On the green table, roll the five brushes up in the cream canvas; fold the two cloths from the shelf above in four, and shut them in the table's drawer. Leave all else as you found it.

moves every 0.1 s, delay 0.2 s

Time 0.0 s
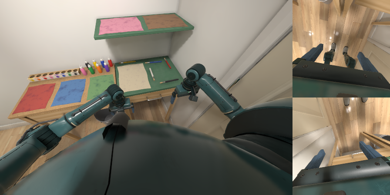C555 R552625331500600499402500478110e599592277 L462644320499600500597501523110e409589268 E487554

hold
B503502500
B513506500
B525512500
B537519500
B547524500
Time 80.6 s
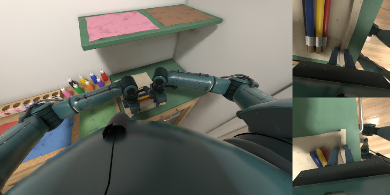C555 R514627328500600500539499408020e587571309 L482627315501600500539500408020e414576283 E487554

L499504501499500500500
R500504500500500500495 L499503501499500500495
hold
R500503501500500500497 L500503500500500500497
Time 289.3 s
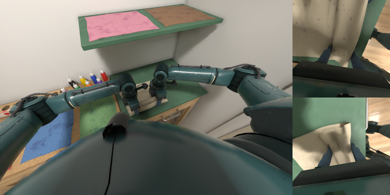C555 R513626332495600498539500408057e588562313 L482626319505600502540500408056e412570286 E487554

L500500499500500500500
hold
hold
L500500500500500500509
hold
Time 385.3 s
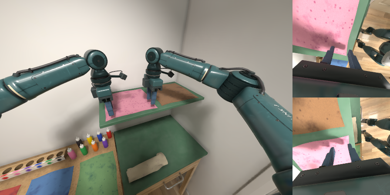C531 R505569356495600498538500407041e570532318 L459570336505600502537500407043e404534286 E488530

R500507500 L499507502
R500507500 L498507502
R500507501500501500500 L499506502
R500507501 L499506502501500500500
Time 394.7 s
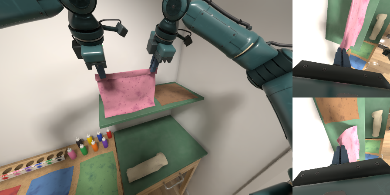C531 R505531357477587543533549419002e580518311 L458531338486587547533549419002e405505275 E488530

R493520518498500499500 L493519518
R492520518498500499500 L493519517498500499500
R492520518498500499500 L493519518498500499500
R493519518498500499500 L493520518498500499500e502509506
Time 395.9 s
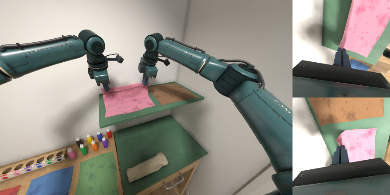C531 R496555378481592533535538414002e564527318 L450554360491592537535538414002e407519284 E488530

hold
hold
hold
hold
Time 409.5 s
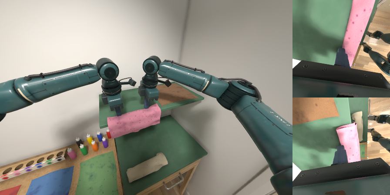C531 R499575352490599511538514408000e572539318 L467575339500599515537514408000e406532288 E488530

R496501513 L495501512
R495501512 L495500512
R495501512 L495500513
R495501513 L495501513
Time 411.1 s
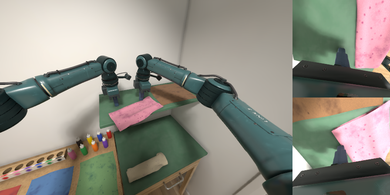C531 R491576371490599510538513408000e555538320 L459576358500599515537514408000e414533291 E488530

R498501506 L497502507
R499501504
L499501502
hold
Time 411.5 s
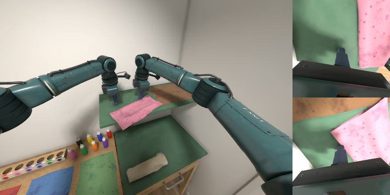C530 R490576374490599511538514408000e551537320 L458576361500599514537513408000e416534292 E488530

hold
hold
R500499501 L500496501
R500496501 L500491499500500500510
R501491500 L503485497500502500508
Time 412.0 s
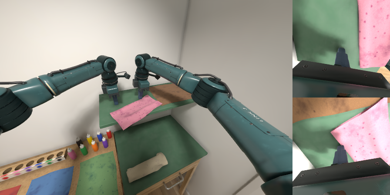C530 R490576375490599511538514408000e551537320 L458576361500599515537514408000e416534292 E488530

R502487499 L506483495500505501510
R504487501 L510486495499509501500
R506490503 L513492495498513501506
R509493505 L514496496497515501500
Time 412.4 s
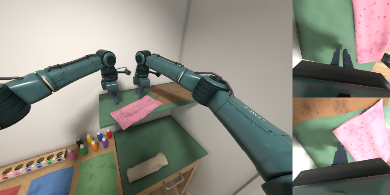C530 R491571375490599511538514408000e550535320 L460569360500599514530513406011e418530292 E488530

R512496506500501500500 L515499495497517501505
R514499506 L516499495497517501500
R515500507 L516500495497517501506
R515500507 L516499496497517501500
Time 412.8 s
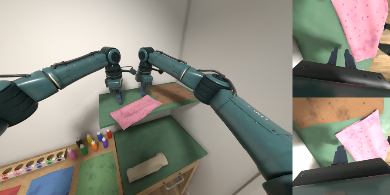C531 R495569377490599511537514408000e553534320 L466568358501600510507510401022e422530293 E488530

R515499507 L515499496497517501505
R515499507 L515499495497517501500
R514500507 L515499495497517501505
R514500507 L515500496497517501500
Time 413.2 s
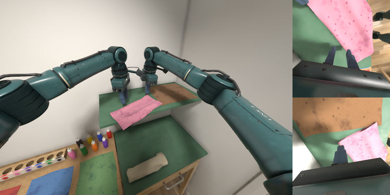C531 R502569380490599511537514408000e556534320 L473568356501600505482505402033e428530295 E488530

R515500507 L515500495498518501503e514496502
R515499507 L515501495499518501500
R515499507 L515502495499517501500
R514499507 L515504495499517500500
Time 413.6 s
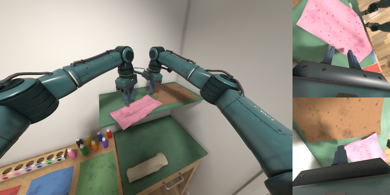C531 R508568383490599511537514408000e558534320 L479568354501600501457501410041e434529295 E488530

R514500507 L515504496500517500504
R514500507 L515504496500517500500
R513500506 L514503495500515500500
R510499505 L510502496500511500500
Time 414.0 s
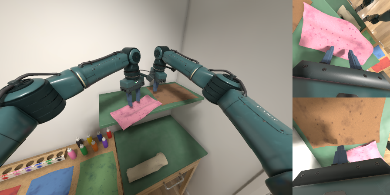C531 R513568385490599511537514408000e559534319 L485569352500600500438500421045e437530296 E488530

R506499503 L507501498500508500500
R503500501 L503501499
hold
hold
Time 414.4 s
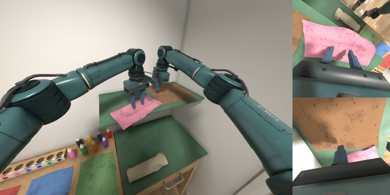C531 R517568387490599511537514408000e560534319 L489570351500600500427500432045e440530296 E488530

hold
L500502500
L500504500
L500507500
L500509500
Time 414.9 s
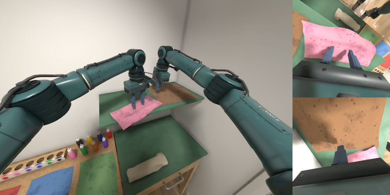C531 R517568387490599511537514408000e561534319 L489570351500600500427500432045e440531296 E488530

L500509500
L500506500
L500503501
hold
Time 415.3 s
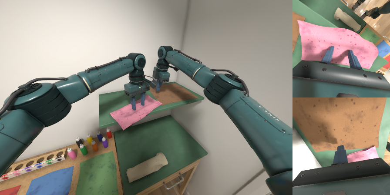C531 R517568387490599511537514408000e561534319 L489574351500600500427500432045e439533296 E488530

hold
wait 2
L500502500
L500503500
L500503500
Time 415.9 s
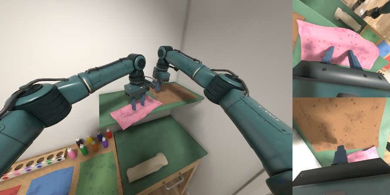C531 R517568387490599511537514408000e561534319 L489574351500600500427500432045e439533296 E488530

L500503500
L500503500
L500503500
L500503499
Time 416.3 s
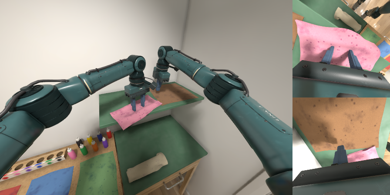C531 R517568387490599511537514408000e561534319 L489576351500600500427500432045e439534296 E488530

hold
L500503500
L500503500500500500496
hold
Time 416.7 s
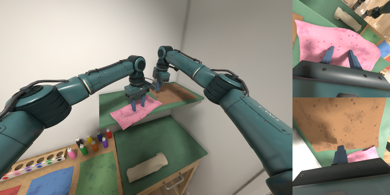C531 R517568387490599511537514408000e561534320 L489576351500600500427500432045e439534296 E488530

hold
hold
L500503500500500500495
hold
hold
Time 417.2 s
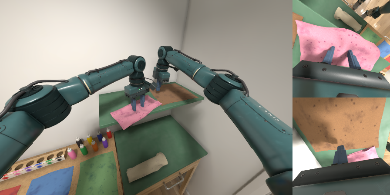C530 R517568387490599511537514408000e561534320 L489576351500600501427500432037e438534297 E488530

hold
L501502500499500500495
hold
L501503500500500499497
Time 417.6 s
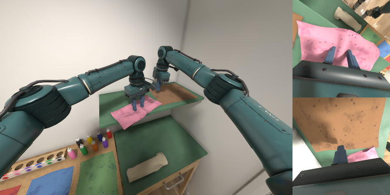C530 R517568387490599511537514408000e561534320 L489576351500600500427500432031e439534297 E488530

hold
L500503500500500500500
hold
L500503500500500500496
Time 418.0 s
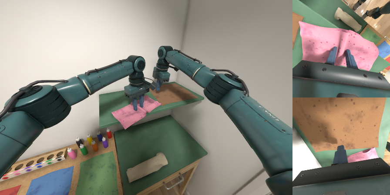C530 R517568387490599511537514408000e561534320 L489576351501600501427501431029e438534297 E488530

hold
hold
hold
L500502500499500500495
L500503500
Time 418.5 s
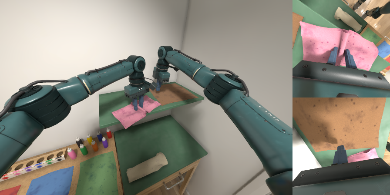C530 R517568387490599511537514408000e561534320 L489576351500600501427501431025e438534297 E488530

hold
hold
L500503501500500500495
hold
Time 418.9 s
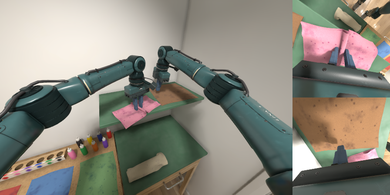C530 R517568387490599511537514408000e561534320 L489576351500600500427500431020e438534297 E488530

L501503500500500500497
hold
L500503500500501500497
hold
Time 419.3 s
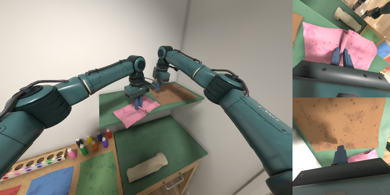C530 R517568387490599511537514408000e561534320 L489576351500600501427501431012e439534297 E488530

hold
hold
L501503500500500500497
hold
L500503500499500500497
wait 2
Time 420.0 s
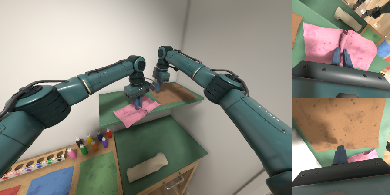C530 R517568387490599511537514408000e561534320 L489576351500600501427501432010e438534297 E488530

L501503500500500500500
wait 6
L500501500
L500499500
L500495500
L501492500
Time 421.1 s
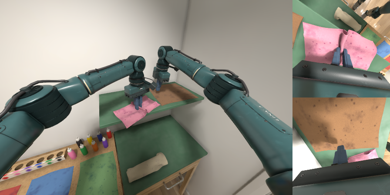C531 R517568387490599511537514408000e561534320 L489576351500600500427500432010e439534296 E488530

L501489500
L500489500
L499489500
L499489500
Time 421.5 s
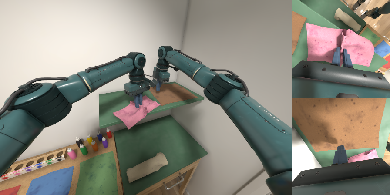C531 R517568387490599511537514408000e560534319 L489571351500600500427500432009e440532296 E488530

L500487500
L500486500
L499484501
L497483501
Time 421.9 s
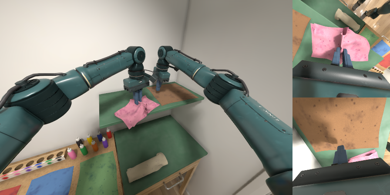C531 R517568387490599511537514408000e561534319 L489566351500600500427500432009e441529296 E488530

L497481502
L497479502
L496479502500499500500
L495480501500497500500
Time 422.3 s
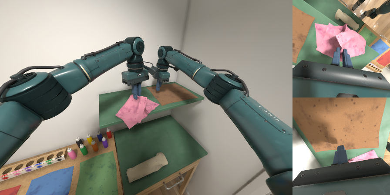C531 R517568387490599511537514408000e561534319 L488559351500600500427500432009e442526295 E488530

L491482502500493500500
L488483503500489500500
L486484504500486500500
L485484504500485500500
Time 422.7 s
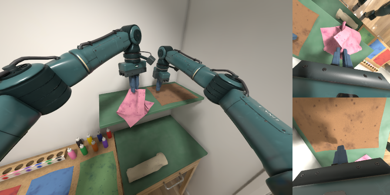C531 R517568387490599511537514408000e560534319 L485551352500600500432500427009e445522294 E488530

L484487504500484500500
L484491504500484500500
L485495504501484500500
L485498504501484500500
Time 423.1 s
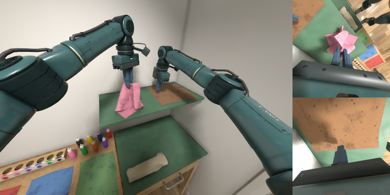C531 R517568387490599511537514408000e560534319 L478545354501600500450501413009e445518292 E488530

L485500505501484499500e487499498
L486500505502485499500e486498499
L486500504502485499500e486499499
L485500504501484499500
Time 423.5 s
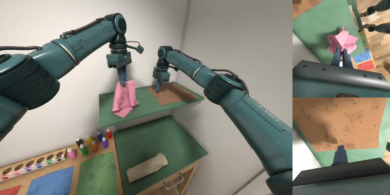C531 R517568387490599511537514408000e561534319 L472544356502600502472503404009e441517292 E488530

L485500504501484499500
L485499504502484499500
L485500504502485499500
L485500504501485499500
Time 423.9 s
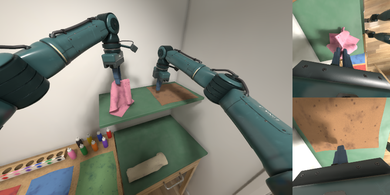C531 R517568387490599511537514408000e560534319 L466544357502600505495505400009e436517292 E488530

L486500504501484499500
L486500505501484499500
L486500504502485499497
L486500504502486499500
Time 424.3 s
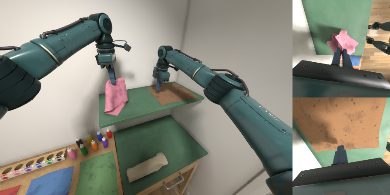C531 R517568387490599511537514408000e560534319 L459544359502600508521507402009e430518291 E488530

L490500503501490499497
L493500502500493499500
hold
L499500500500499500504
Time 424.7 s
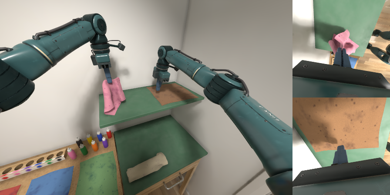C531 R517568387490599511537514408000e560534319 L454544361502599510536509407002e427518291 E488530

hold
hold
hold
hold
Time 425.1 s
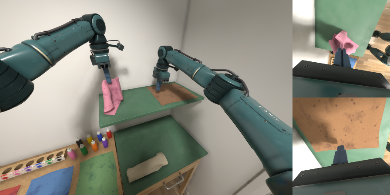C531 R517568387490599511537514408000e560534319 L454544361502599510537508407002e427518291 E488530

hold
hold
hold
hold
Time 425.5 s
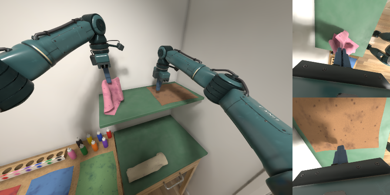C531 R517568387490599511537514408000e560534319 L454544361502599510537508407002e427518291 E488530

L501497499501497501500
L502495497502494501500
L504491495503491501500
L505487494504488501500
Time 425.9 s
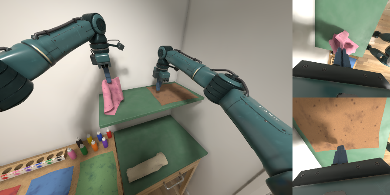C531 R517568387490599511537514408000e560534319 L454543360501599511541510409002e426518291 E488530

L505485493504486501500e496489495
L506484492504485501500
L506484492505484501500
L507485491505484501500
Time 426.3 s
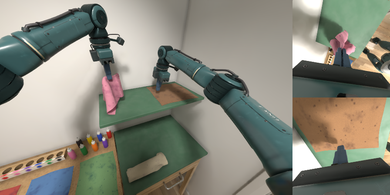C531 R517568387490599511537514408000e560534319 L456538358497599517555515418002e425515289 E488530

L507485491505484501500
L508486491505485500500e500487493
L509488490505485498500e497485491
L510490489505485497500e496488492
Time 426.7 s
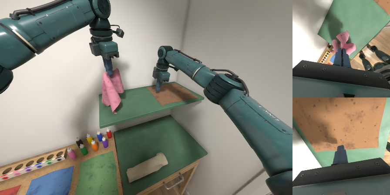C531 R517568387490599511537514408000e560534319 L460530354491597523574522436002e424510286 E488530

L510491488505485497500
L511492489506485497500
L511492489506485497500e498489493
L511491488506485497500e500485490
